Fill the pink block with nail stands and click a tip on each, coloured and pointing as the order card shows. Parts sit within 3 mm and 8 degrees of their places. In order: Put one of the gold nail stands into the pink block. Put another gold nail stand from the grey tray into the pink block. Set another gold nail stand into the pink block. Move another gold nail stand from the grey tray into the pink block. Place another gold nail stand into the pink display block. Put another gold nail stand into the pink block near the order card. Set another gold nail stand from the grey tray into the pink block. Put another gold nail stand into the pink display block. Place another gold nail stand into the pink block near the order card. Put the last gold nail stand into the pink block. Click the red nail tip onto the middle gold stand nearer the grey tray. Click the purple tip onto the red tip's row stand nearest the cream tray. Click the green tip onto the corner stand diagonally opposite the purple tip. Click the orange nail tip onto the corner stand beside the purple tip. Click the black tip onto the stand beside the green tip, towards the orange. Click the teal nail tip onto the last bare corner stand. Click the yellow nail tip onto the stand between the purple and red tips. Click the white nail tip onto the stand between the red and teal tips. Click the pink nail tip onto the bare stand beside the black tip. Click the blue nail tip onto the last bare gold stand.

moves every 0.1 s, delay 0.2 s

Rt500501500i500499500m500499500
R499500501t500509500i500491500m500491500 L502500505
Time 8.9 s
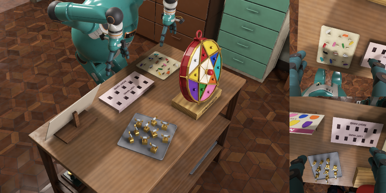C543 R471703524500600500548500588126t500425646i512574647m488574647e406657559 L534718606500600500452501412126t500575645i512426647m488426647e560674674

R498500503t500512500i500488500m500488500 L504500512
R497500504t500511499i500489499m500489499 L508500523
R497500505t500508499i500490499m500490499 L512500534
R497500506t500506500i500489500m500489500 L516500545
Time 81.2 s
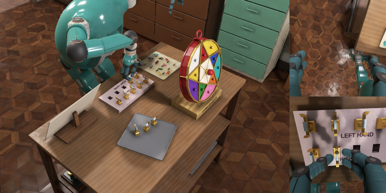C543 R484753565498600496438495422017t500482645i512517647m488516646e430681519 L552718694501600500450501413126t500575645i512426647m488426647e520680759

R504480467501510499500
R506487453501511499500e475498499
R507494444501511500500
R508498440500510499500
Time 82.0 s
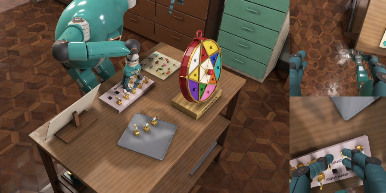C543 R488745525498600499417498444017t500483645i512517647m488516646e415682518 L552718695501600500450500413126t500575645i512426647m488426647e520680759

R508507440500507499500e510504499
R508508440500507499500e516505499
R508509443499507499500e519505500
R508509448499507499500
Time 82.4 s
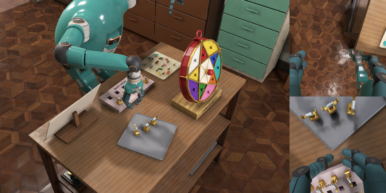C543 R491748498499600501411500454017t500483645i512517647m488516646e419685517 L552718695501600500450501413126t500575645i512426647m488426647e520680759

R508507457499505499500
R505506468
R503504481
R502501492
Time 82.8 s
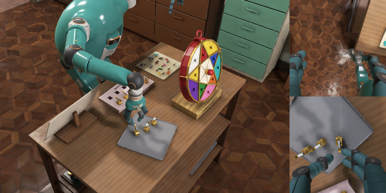C543 R493751478500600500408500460017t500483645i512517647m488516646e429688517 L552718694501600500450501413126t500575645i512426647m488426647e520680759

R501500499500500500500
hold
hold
R501506500t500504500i500495500m500496500
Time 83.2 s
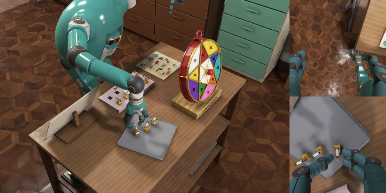C543 R493751477500600500408500460017t500483645i512517647m488516646e431689517 L552718695501600500450501413126t500575645i512426647m488426647e520680759

R501512499
R501514500t500504500i500495500m500496500
R500511500t500504500i500495500m500495500
R500506500t500504500i500495500
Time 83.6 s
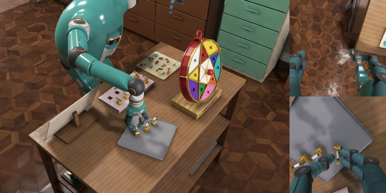C543 R494755477500600500408500460009t500486645i512512647m488513646e431690517 L552718694501600500450501413126t500575645i512426647m488426647e520680759

R500502500t500504500i500495500m500495500
Rt500504500i500494500m500495500
Rt500501499i500498499m500499499
Rt500504498i500496498m500497499
Rt500508496i500494496m500495497
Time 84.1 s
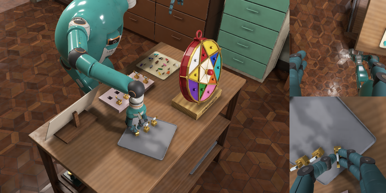C543 R494757477500600500408500460002t500489646i512508648m488509647e431691517 L552718695501600500450500413126t500575645i512426647m488426647e520680759

Rt500509496i500494497
Rm500494497
hold
R500499501500499500500m500494498
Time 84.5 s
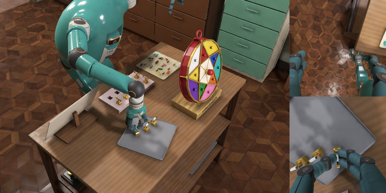C543 R494757477500600500408500460000t500490645i512507646m488508646e431691517 L552718695501600500450501413126t500575645i512426647m488426647e520680759

R499492506500497500500
R497484513500496500500
R493479525500494500500
R490477537500493500500
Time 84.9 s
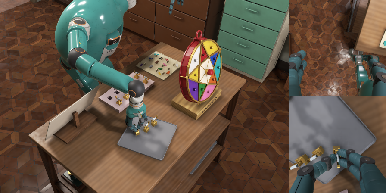C543 R493754480500600500410500457000t500490645i512507646m488508646e428689517 L552718694501600500450501413126t500575645i512426647m488426647e520680759

R488477547500492500500
R486478553500491500500
R485481555500491500500
R485484556500492500500
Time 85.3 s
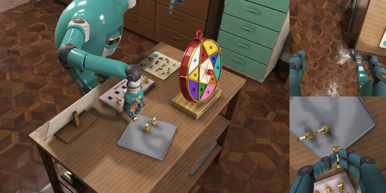C543 R489745496500600500415500448000t500490645i512507646m488508646e415684517 L552718694501600500450500413126t500575645i512426647m488426647e520680759

R486487557501492501500
R486490558501491501500
R486494558501491500500e492493503
R485499558501491500500
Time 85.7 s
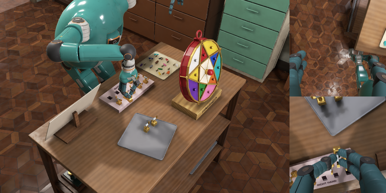C543 R483738524500600499424500436000t500490645i512507646m488508646e408681518 L552718694501600500450500413126t500575645i512426647m488426647e520680759

R486507556501491501500
R488514551501491501500
R491521538501492501500
R494525524501495500500
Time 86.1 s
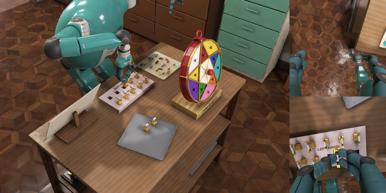C543 R477739546500600499432500427000t500490645i512507646m488508646e408680519 L552718695501600500450501413126t500575645i512426647m488426647e520680759

R497521511501497500500
R499514504
R500507501
hold
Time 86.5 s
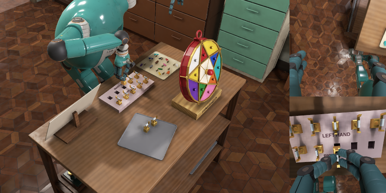C543 R475749555500600500437500422000t500490645i512507646m488508646e411681518 L552718694501600500450501413126t500575645i512426647m488426647e520680759

hold
hold
R501503499499502501500
R501506499497504503500
R500507500
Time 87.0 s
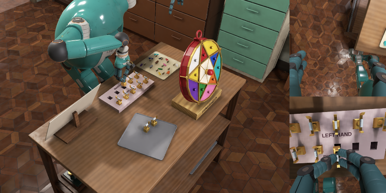C543 R475750555500600500437500422000t500490645i512507646m488508646e412682518 L552718694501600500450501413126t500575645i512426647m488426647e520680759

R500507500
R500506500
R500506500
R500506500
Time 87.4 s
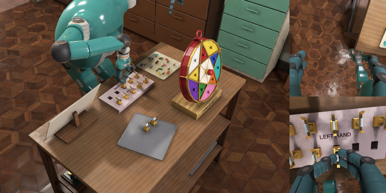C543 R475753555497600497435496424000t500490645i512507646m488508646e414682517 L552718695501600500450501413126t500575645i512426647m488426647e520680759

R500505500
Re501497501
R500501500
hold
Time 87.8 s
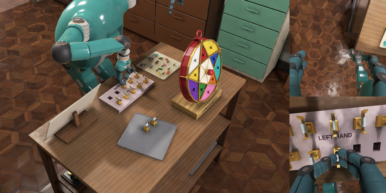C543 R475755555497600498435496424000t500490645i512507646m488508646e414682517 L552718694501600500450501413126t500575645i512426647m488426647e520680759

hold
Rt500506498i500496499m500495498
Rt500502499i500499499m500498499
Rt500499500i500501500m500501500
Rt500498500i500502500m500502500
Rt500497500i500503500m500504500
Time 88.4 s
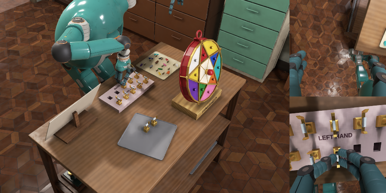C543 R475755555497600497435496424002t500489645i512508646m488509646e415682517 L552718695501600500450501413126t500575645i512426647m488426647e520680759

Rt500496500i500504500m500505500
Rt500493500i500507500m500506500
Rt500493500
Rt500497500
hold
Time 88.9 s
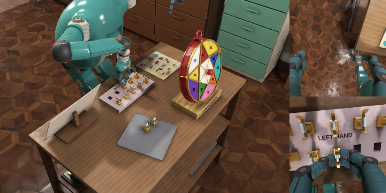C543 R475755555497600497435496424015t500482645i512515646m488515646e415682517 L552718694501600500450501413126t500575645i512426647m488426647e520680759

R500498500
R500490499
R501482497
R505478488500503500500
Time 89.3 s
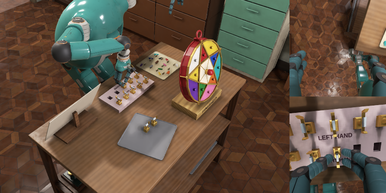C543 R475754555497600497435496424017t500482645i512516647m488516646e414682518 L552718694501600500450501413126t500575645i512426647m488426647e520680759

R511478476500508500500
R518483461501520500500
R522491450501531500500
R524499444500537499500
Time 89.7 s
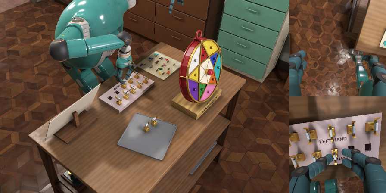C543 R480745544497600499424497435017t500482645i512516647m488516646e412681518 L552718695501600500450500413126t500575645i512426647m488426647e520680759

R525503442500539499500e511502499
R525505442500539499500e516500500
R525507443499539499500e521502500
R525509443499539499500e525506500
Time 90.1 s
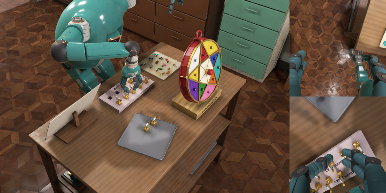C543 R490745519498600501401498487017t500482645i512516647m488516646e417681518 L552718694501600500450501413126t500575645i512426647m488426647e520680759

R525510444499539499500
R524510447499537499500
R522510452498532499500
R517509463498520499500
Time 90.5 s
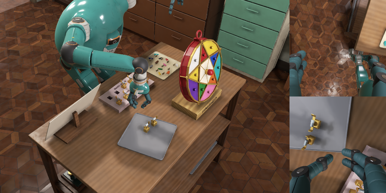C543 R500749495499600502410498544017t500482645i512516647m488516646e430685518 L552718694501600500450501413126t500575645i512426647m488426647e520680759

R512506475499508499500
R507503487
hold
hold
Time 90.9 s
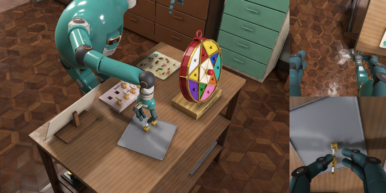C543 R505751482500600501420500560017t500482645i512516647m488516646e440689519 L552718694501600500450501413126t500575645i512426647m488426647e520680759

hold
R500506499500499500500t500504500i500495500m500496500
R500512499
R500514500i500495500m500496500
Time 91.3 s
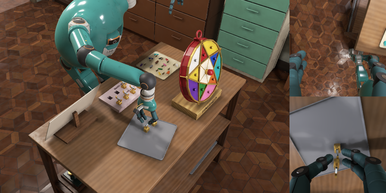C543 R505752482500600500419500559016t500483645i512515647m488516646e440689519 L552718695501600500450500413126t500575645i512426647m488426647e520680759

R500511500t500504500i500495500m500496500
R500506500i500495500m500496500
R501502500t500504500i500495500m500496500
Rt500504500i500495500m500495500
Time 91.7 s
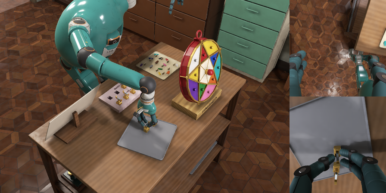C543 R505757482500600500419500559005t500488645i512509647m488511646e440691519 L552718694501600500450501413126t500575645i512426647m488426647e520680759

R500500500t500499500i500499500m500498500
Rt500502499i500497499m500498499
Rt500506497i500495497m500496498
Rt500509496i500494497m500495497
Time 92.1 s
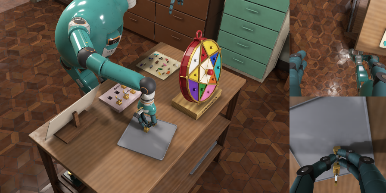C543 R505757482500600500419500559003t500488645i512507647m488509647e441691519 L552718695501600500450501413126t500575645i512426647m488426647e520680759

hold
Rm500495498
R500499500500499500500
R499492502500496500500m500494498
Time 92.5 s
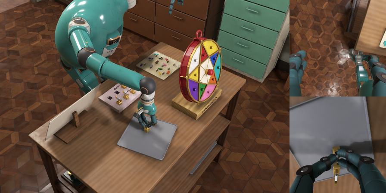C543 R505757482500600500419500559000t500490645i512506646m488508646e441691519 L552718694501600500450501413126t500575645i512426647m488426647e520680759

R498484506500492500500
R493477515499486500500
R487474524499481500500
R480474533500475500500
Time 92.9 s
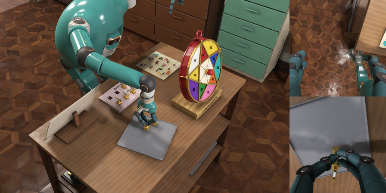C543 R504751485500600500412500548000t500490644i512506646m488508646e437688519 L552718694501600500450501413126t500575645i512426647m488426647e520680759

R474476541500472500500
R469480544500470500500
R466485544500470501500
R463489542501470501500
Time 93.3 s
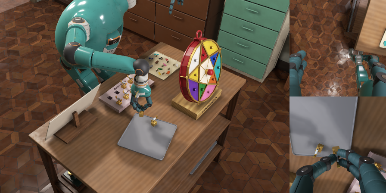C543 R496742500501600499401501515000t500490644i512506646m488508646e420682517 L552718694501600500450500413126t500575645i512426647m488426647e520680759

R460492541501469501500
R458496539501469501500
R457501537501469501500
R457509533501469501500
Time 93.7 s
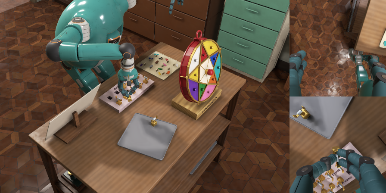C543 R479737519500600499405500469000t500490644i512506646m488508646e402681519 L552718694501600500450500413126t500575645i512426647m488426647e520680759

R460516528501471501500
R470522519501476500500
R482525510501483500500
R492520504501490501500
